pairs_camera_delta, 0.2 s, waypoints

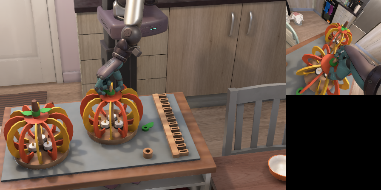R -122 -2 1619, 7 92 38, -89 23 -39, 24, tips 16 20 107, 17 74 108, 6 44 73, -10 41 64, -22 40 56. Base. Camera 1076, 1 -83 -56

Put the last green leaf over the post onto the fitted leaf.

position x=+0 y=-14 z=-9 rotation rx=-0.1 ry=-0.7 rz=-0.5 grip=+1 thumb thumb_x=+0 thumb_y=+0 thumb_z=+0 index index_x=+0 index_y=+1 index_z=+0 middle middle_x=+0 middle_y=+0 middle_z=+0 ring ring_x=+0 ring_y=+0 ring_z=+2 little little_x=+0 little_y=+0 little_z=+1 | base forward=-1 left=+0 turn_left=+0.0
